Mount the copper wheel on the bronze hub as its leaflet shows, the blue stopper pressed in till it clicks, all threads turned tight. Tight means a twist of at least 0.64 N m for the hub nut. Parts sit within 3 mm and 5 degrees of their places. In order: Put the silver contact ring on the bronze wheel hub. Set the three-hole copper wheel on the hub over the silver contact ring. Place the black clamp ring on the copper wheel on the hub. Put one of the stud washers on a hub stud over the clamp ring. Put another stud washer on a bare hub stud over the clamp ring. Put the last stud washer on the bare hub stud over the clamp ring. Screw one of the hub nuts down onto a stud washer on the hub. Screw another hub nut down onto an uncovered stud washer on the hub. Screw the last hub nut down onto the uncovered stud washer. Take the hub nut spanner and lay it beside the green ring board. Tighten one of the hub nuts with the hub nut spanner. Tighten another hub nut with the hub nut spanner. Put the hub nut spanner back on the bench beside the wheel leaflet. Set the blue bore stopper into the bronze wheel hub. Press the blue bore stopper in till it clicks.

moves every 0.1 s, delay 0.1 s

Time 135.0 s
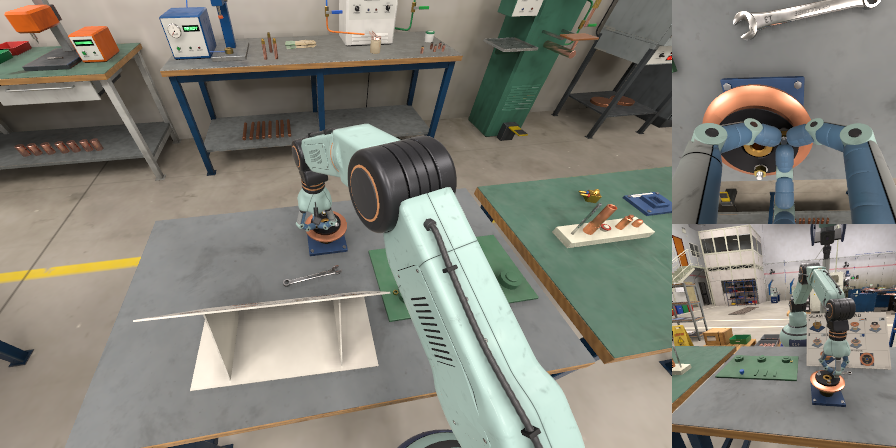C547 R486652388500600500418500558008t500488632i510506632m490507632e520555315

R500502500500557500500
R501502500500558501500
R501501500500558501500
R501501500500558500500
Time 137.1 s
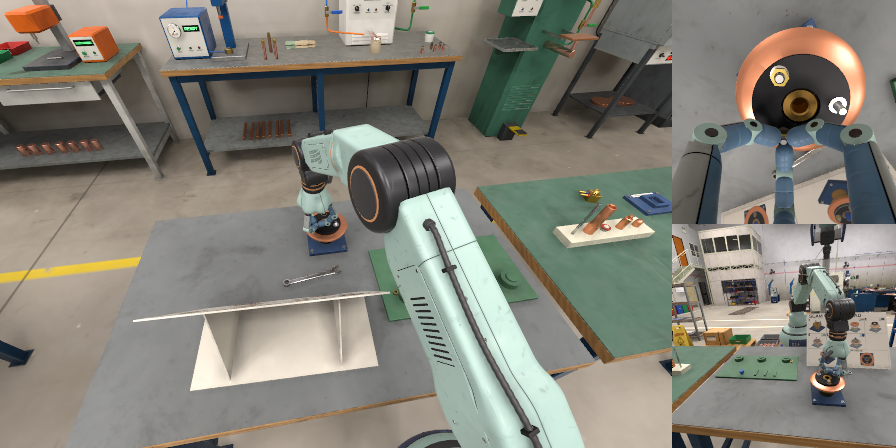C547 R486652388500600500559500419008t500488632i510506632m490506632e520555315

R500502500500495500500t500499500i501501500m499500500
R500502500500475500500t500496500i503502500m497502500
R500501500500453500500t500495500i504502500m496502500
R500501500500443500500i504502500
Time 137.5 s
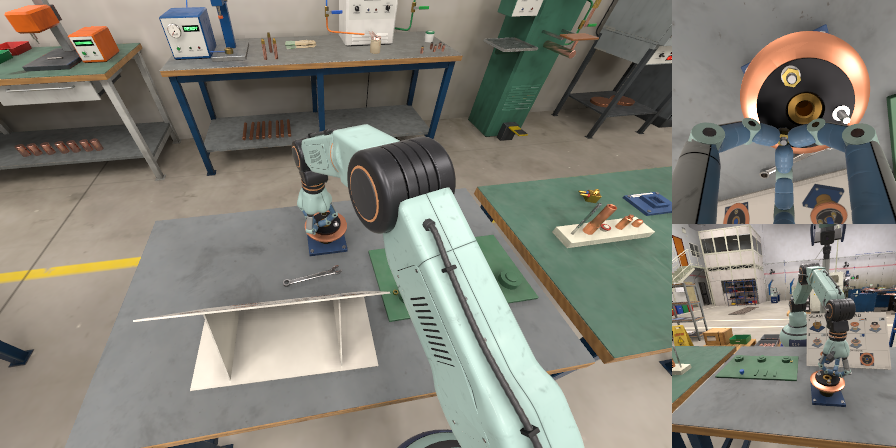C547 R486652387500600500584500446013t500485632i512508632m488508632e520555315

R500500500500442500500t500498500
R500500500500442499500i502501501m498501501
R500500500500443500500t500499501
R500500500500443500500i501500501
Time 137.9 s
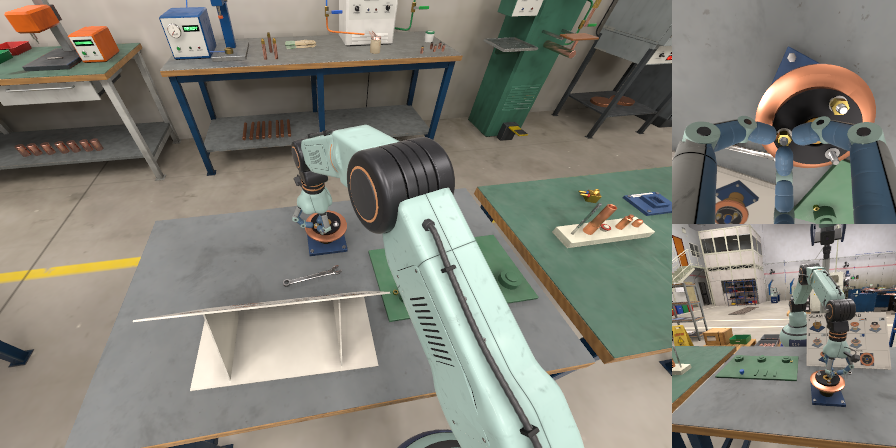C547 R486653387500600500595500530019t500483632i515509632m485509633e520555315

R500500500500443500500
R500500500500442500500
R500500500500442500500
R500500500500443500500
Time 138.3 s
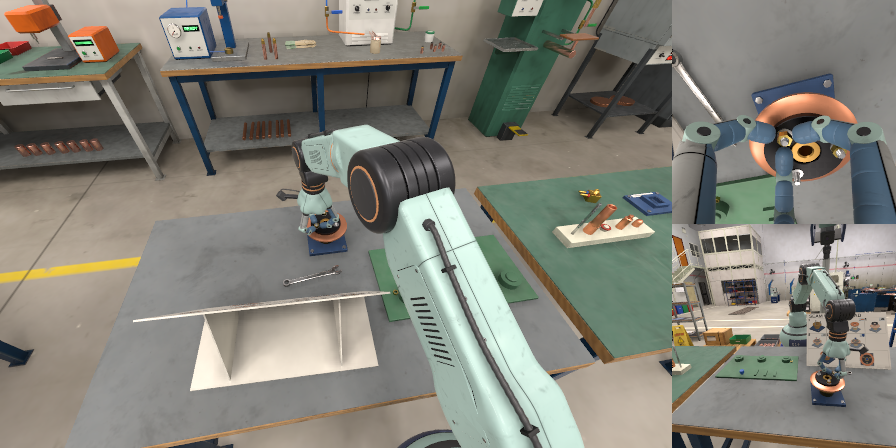C547 R486652387500600500538500592019t500482633i515509633m485509633e520555315

R500500500500443500500
R500500500500443499500
R500500500500443499500
R500501500500443500500
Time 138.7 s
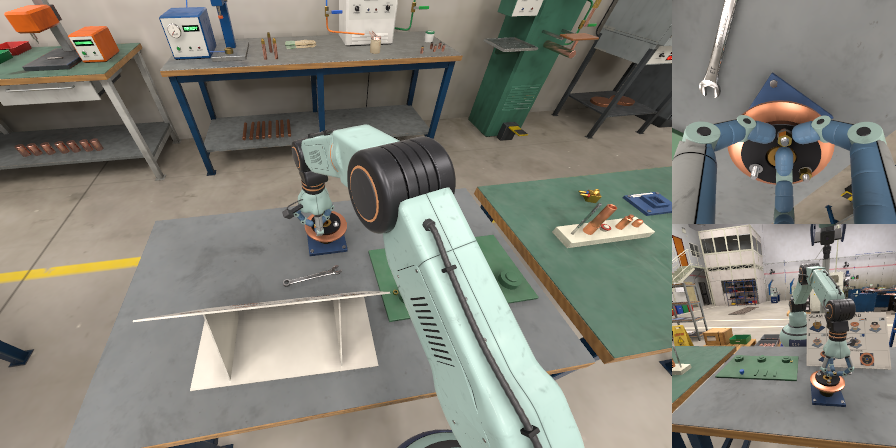C547 R486652387500600500455500589019t500482633i515509633m485509633e520555315

R500501500500442500500
R500500500500442500500
R500500500500443499500
R500500500500443499500
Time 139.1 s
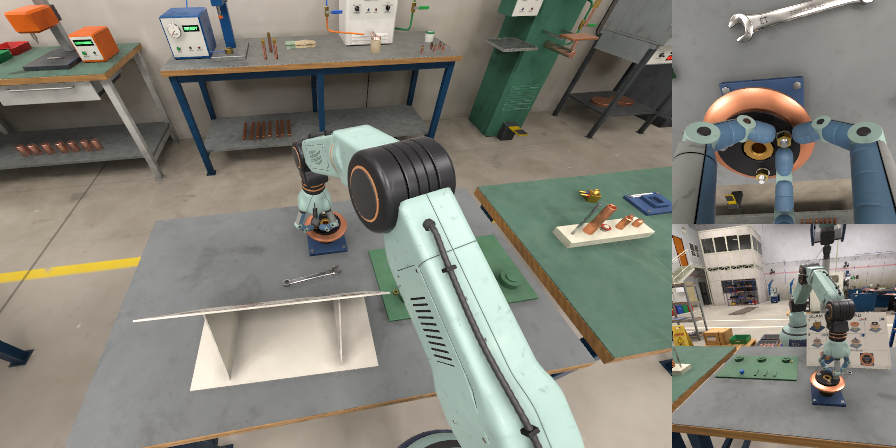C547 R486653387500600500403500523019t500482633i515509633m485509633e520555315

R500500500500442500500
R500500500500443500500
R500500500500442500500
R500500500500442499500
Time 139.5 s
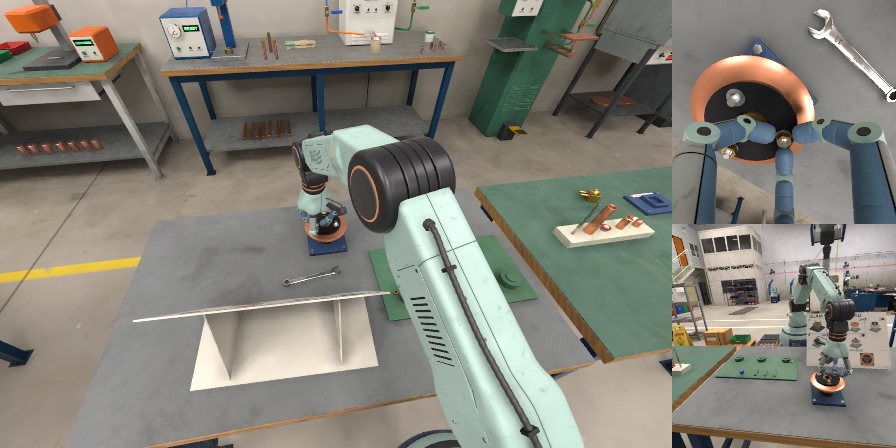C547 R486653387500600500420499440019t500482633i515509633m485509633e520555315

R500500500500447499500
R500500500500466500500
hold
R500500500
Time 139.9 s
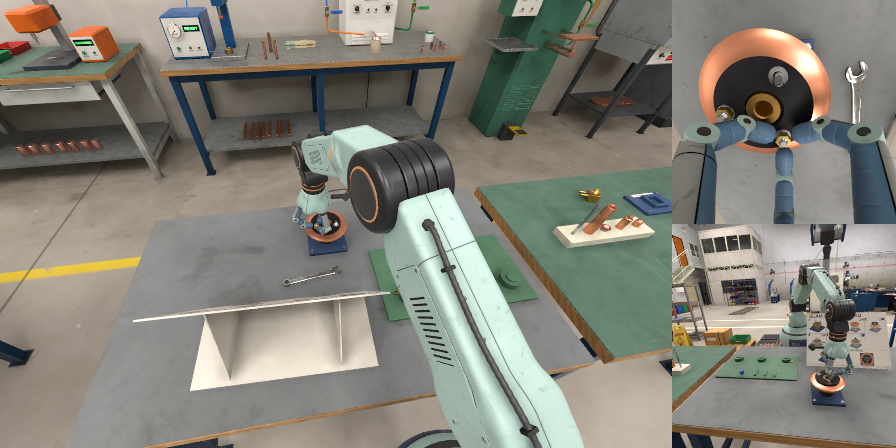C547 R486653387500600500460500408019t500482633i515509633m485509633e520555315

hold
R500500500500500500500t500505500i496497500m505497500
hold
Rt500505500i496497500
Rt500505500i495497500
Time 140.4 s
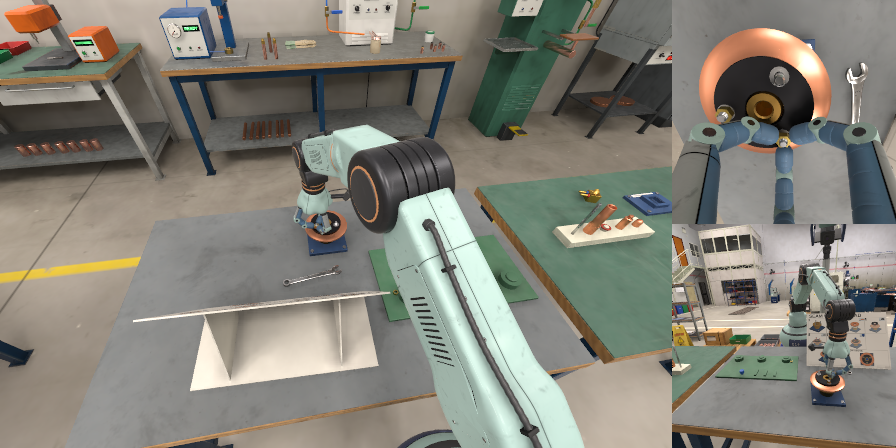C547 R486653387500600500460500408011t500486633i512507633m488507633e520555315

Rt500499500i495498500m500500499
Rt500501499i498499499m503498498
Rt500503496i496497495m507496495
Rt500505496i495497494m508495494
R500501500500504500500m507496495
R500500500500524500500t500504498
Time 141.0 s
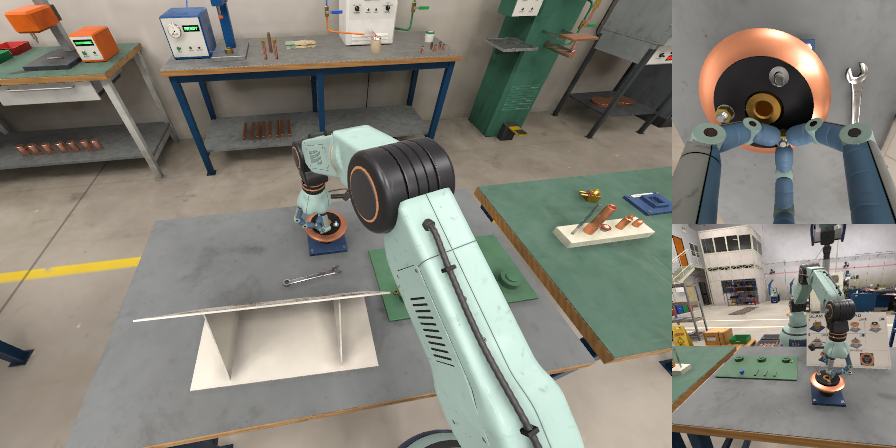C547 R486653387500600500459500409008t500487632i510505632m489506632e520555315

R500500500500546500500i495498497
R500500500500555500500i494497497m506495496
R500500500500557500500t500505497i493497496m507495495
R500500500500558500500i492496495m508494495
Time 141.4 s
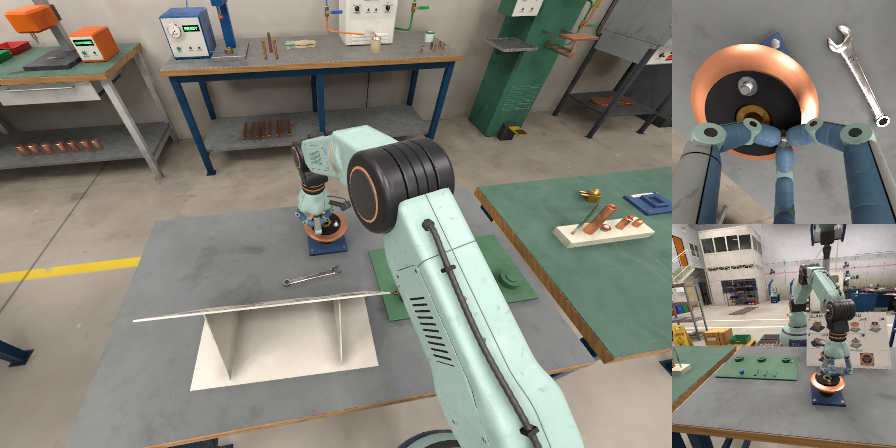C547 R486653387500600500411500454008t500487632i510505632m489507632e520555315

R500500500500557501500t500506496m509494494
R501500500500557501500t500506497
R501500500500557500500
R501500500500558500500t500505497i492496494
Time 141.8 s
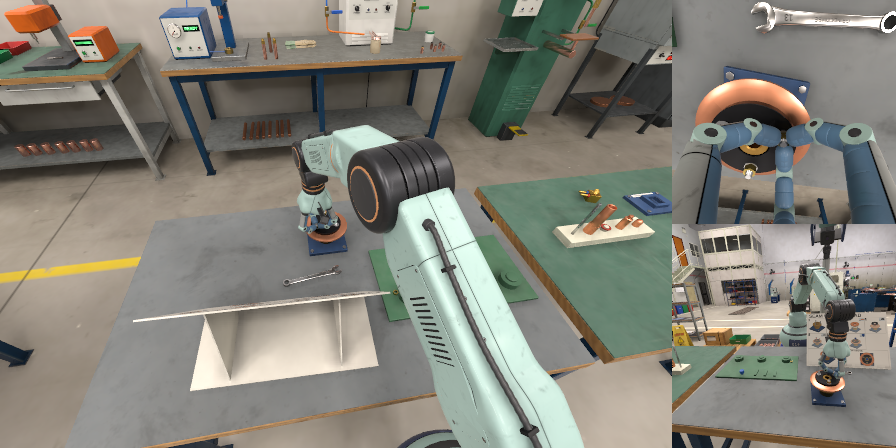C547 R486653387500600500408500538008t500488632i510506632m490507632e520555315

R500500500500558500500
R501500500500558500500
R501500500500557501500
R501500500500557501500
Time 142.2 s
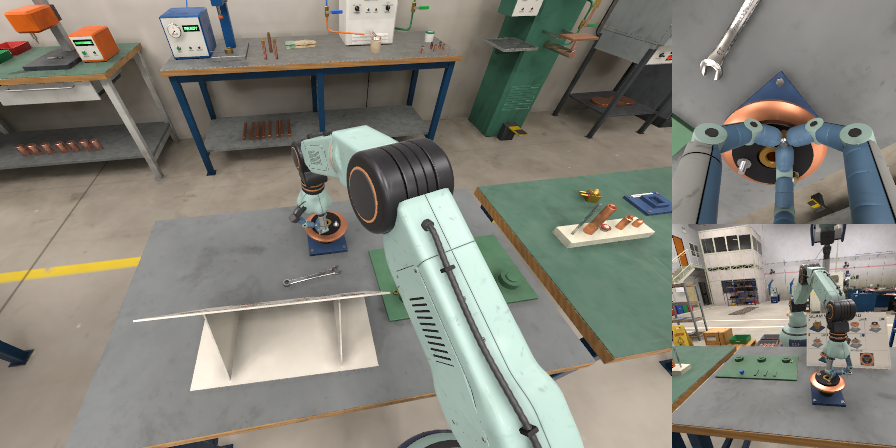C547 R486653387500600500470500595008t500488632i510506632m490507632e520555315

R501500500500557500500
R501500500500558500500
R500500499500558500500
R500500499500557500500
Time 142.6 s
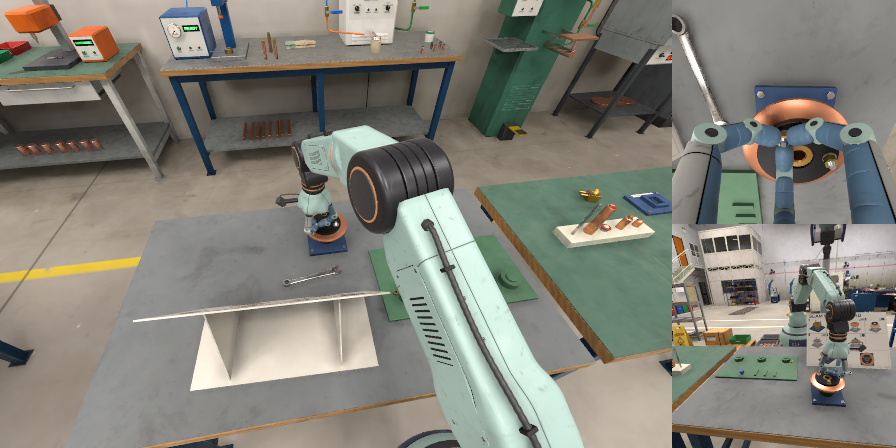C547 R486653388500600500554500584008t500488632i511505632m490506632e520555316

R500500499500557500500
R500500499501557500500
R501500499501557500500
R500500499500557501500
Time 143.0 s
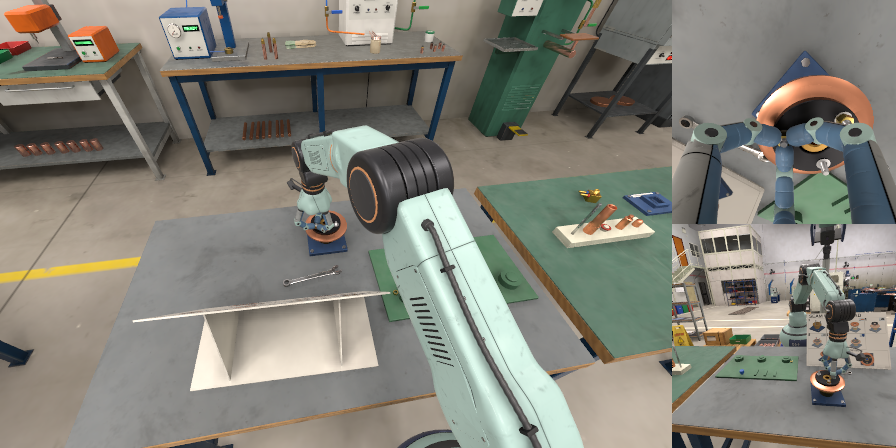C547 R486653387500600500599500514008t500488632i511505632m490506632e520555315

R500500500500558501500
R500500500500558500500
R500500500500554500500
R500500500500533500500
